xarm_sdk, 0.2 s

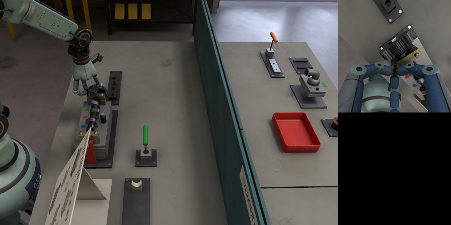R 257 256 149, 0 1 -100, 38 -92 -1, 10, tips 0 -13 132, 11 6 132, -11 6 132. Base. Camera 497 -758 977, 6 73 -68, 100 -6 3
arm.set_servo_cartesian([256.5, 256.2, 149.3, -179.7, -0.2, 22.5])
arm.set_gripper_position(57)
arm.move_thumb(0.0, -12.9, 131.9)
arm.move_index(10.8, 6.4, 131.9)
arm.move_middle(-11.3, 6.1, 132.0)
base.move(0.0, 0.0, 0.0)

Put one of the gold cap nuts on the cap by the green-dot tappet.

arm.set_servo_cartesian([259.9, 256.6, 147.3, -179.7, -0.1, 22.5])
arm.set_gripper_position(0)
arm.move_thumb(0.0, -10.9, 130.7)
arm.move_index(7.2, 4.7, 129.9)
arm.move_middle(-7.6, 4.5, 129.9)
base.move(0.0, 0.2, 0.0)
